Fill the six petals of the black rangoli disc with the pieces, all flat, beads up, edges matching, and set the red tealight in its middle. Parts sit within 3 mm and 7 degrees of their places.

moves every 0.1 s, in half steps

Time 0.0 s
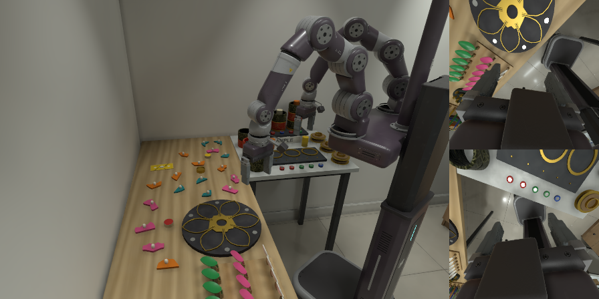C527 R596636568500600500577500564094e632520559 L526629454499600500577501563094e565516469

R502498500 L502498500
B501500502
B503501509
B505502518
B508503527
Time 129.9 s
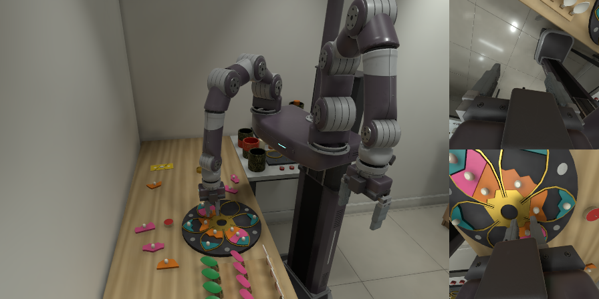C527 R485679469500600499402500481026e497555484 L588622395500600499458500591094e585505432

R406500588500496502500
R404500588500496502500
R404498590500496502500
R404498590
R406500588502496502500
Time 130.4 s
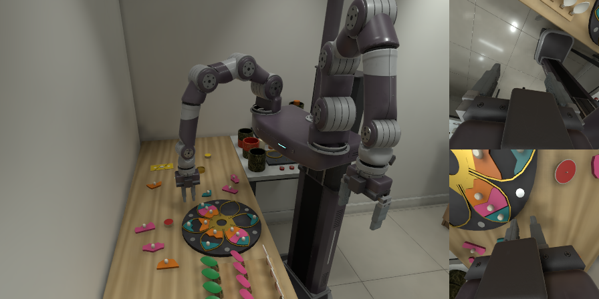C527 R462679490500600499402500478026e480557504 L588622395500600499458500591094e585505432

R406500590502496500500
R404498590500496500500
R402498590500496502500
R406498588
R409498583502496502500
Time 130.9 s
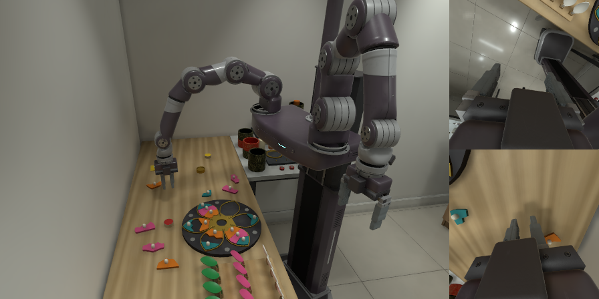C527 R434679515501600499403501474026e469563524 L588622395500600499458500591094e585505432

R416498576
R429500565500498502500
R446500551500498502500
R462498537
R478498521
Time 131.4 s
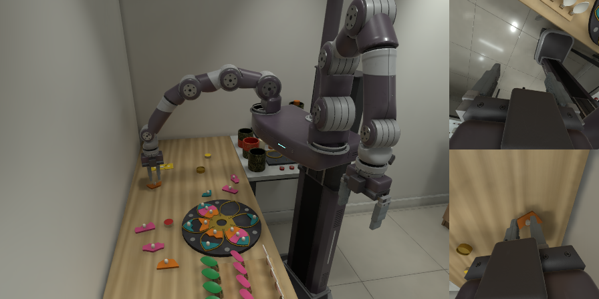C527 R418679530501600499404501472026e465573535 L588622396500600499458501591094e585505432

R491498509
hold
hold
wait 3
R502498498
hold
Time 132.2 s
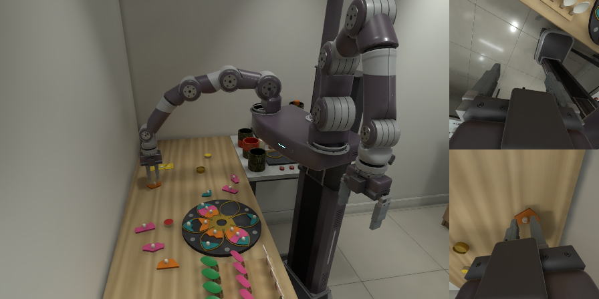C527 R416679532500600500404500472026e465574535 L588622396500600499458501591094e585505432

hold
hold
R499508508
R498518516
R498530520
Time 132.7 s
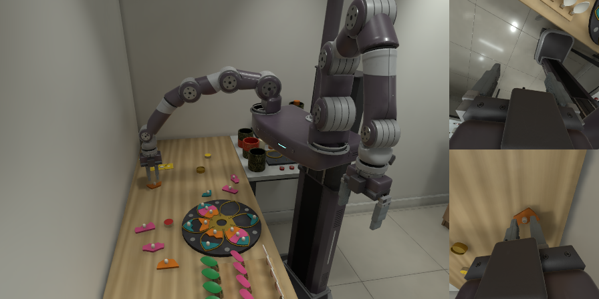C527 R415681533500600500404500472026e465576536 L588622396500600499458501591094e585505432

R498538518
R499536512
R500528504
R502518500
R502510500500500502482
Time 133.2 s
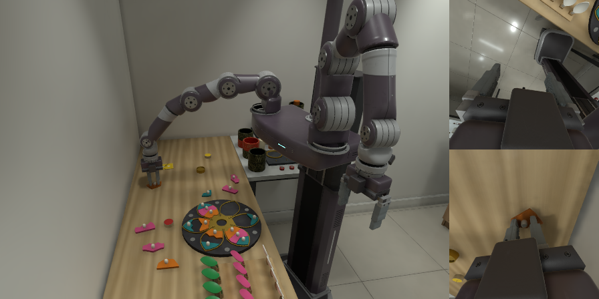C527 R415690536500600500404500472026e466586538 L588622396500600499458501591094e585505432

hold
hold
hold
R500496500
R502484500500500500496
R504470500
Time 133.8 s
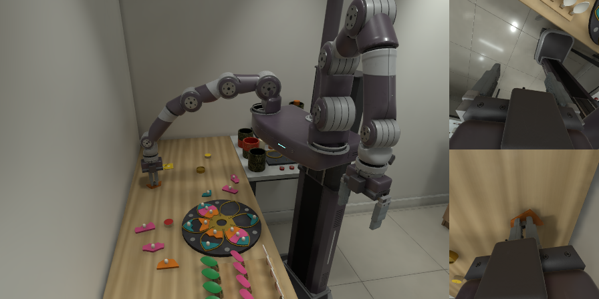C527 R415689536500600500404500472012e466585537 L588622396500600499458501591094e585505432

R513458494500508500500
R526450485500518500500
R550458466500532498500
R578472446500544498500
R597486434500552498500
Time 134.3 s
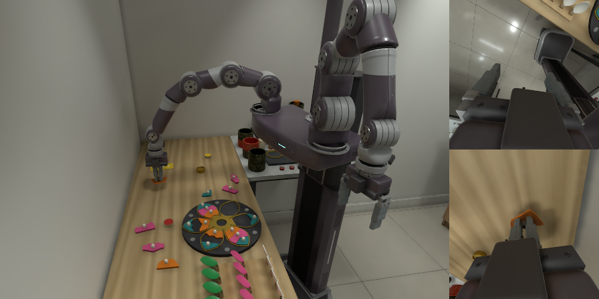C527 R425680529499600500400499494012e467567533 L588622396500600499458501591094e585505432

R604494429500554498500
R610498427500556498500
R610500427500558498500
R610502427500558498500
R610502427500558498500
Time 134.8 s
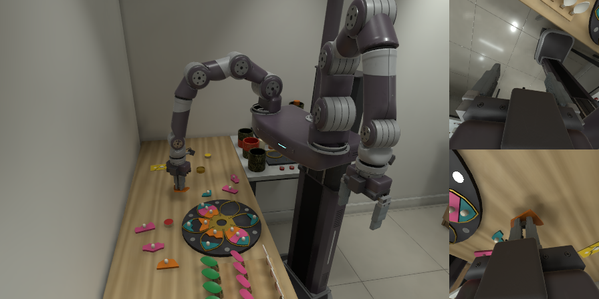C527 R453679509499600501410499544012e475556516 L588622395500600499458501591094e585505432

R610502427498558498500
R610502427498556498500
R608502429500556498500
R608502427500558500500
R606502427500558500500
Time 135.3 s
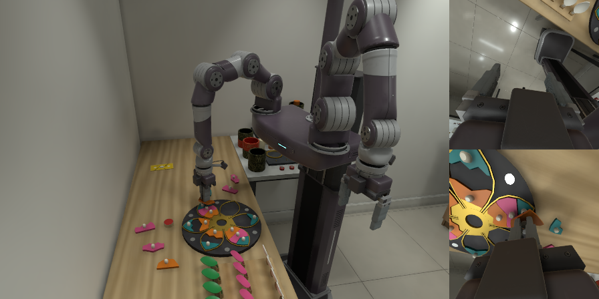C527 R482680490499600500445500584012e488554495 L588622395500600499458501591094e585505432

R602500426500556500500
R598500428500554498500
R593500433498550498500
R578500441498542498500
R561500453498534498500
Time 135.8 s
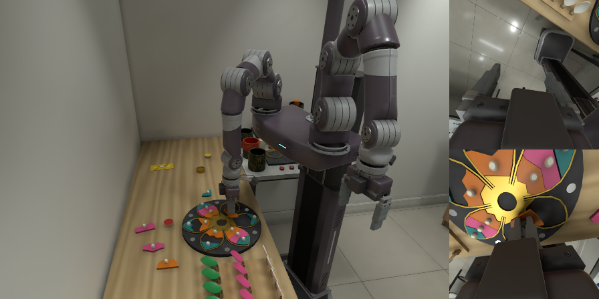C527 R507680472499600501489499599012e511554479 L588622395500600499458501591094e585505432

R543500469498522498500
R526500481498512498500
R511500493
R504500500
hold
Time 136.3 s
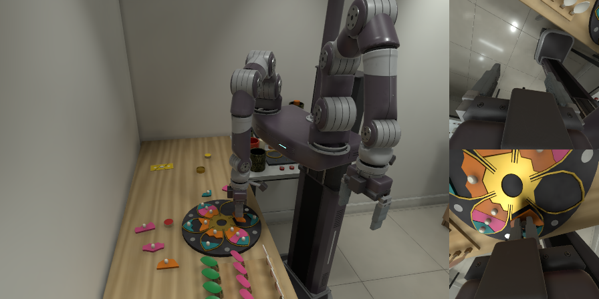C527 R514681467500600500500500600012e517555476 L588622395500600499458501591094e585505432

hold
hold
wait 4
R500508504500502500500
R502514504
R502516504
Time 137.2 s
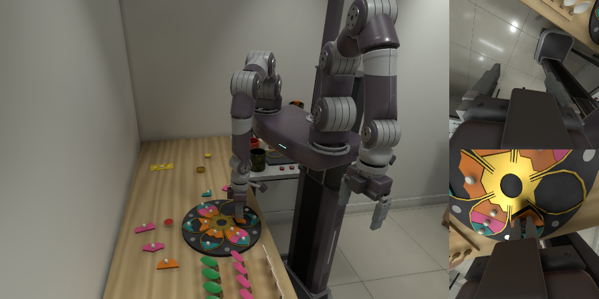C527 R514682467500600500501500600012e517556476 L588622395500600499458501591094e585505432

R502516502
R500514502
R500510502
R496508502
R494506501
